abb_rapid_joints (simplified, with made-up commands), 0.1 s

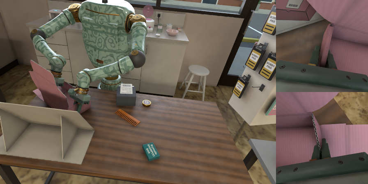R joints 70 29 -95 98 62 -85 -72, 514 -110 22, 44 -1 -90, -4 -100 -1, 2. L joints 77 29 -100 87 66 -65 -101, 570 129 26, 44 -8 -90, -21 -98 -2, 17. Torso joints 339. Base. Camera 1089 694 686, -76 -30 -57, -42 90 8
T_ROB_R: MoveAbsJ [70.5,28.5,-95.1,97.9,61.6,-84.7,-71.8], v10, fine, tool0;
T_ROB_R: g_MoveTo 2.3;
T_ROB_L: MoveAbsJ [77.3,29.3,-100.1,87.0,66.1,-65.5,-100.7], v10, fine, tool0;
T_ROB_L: g_MoveTo 16.5;
Set_torso [339.1];
Set_base [0.0,0.0,0.0];

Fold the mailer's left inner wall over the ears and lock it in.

T_ROB_R: MoveAbsJ [70.5,28.5,-95.0,98.0,61.5,-84.4,-72.0], v20, fine, tool0;
T_ROB_R: g_MoveTo 0.0;
T_ROB_L: MoveAbsJ [75.6,29.0,-100.4,86.6,60.9,-63.9,-98.3], v80, fine, tool0;
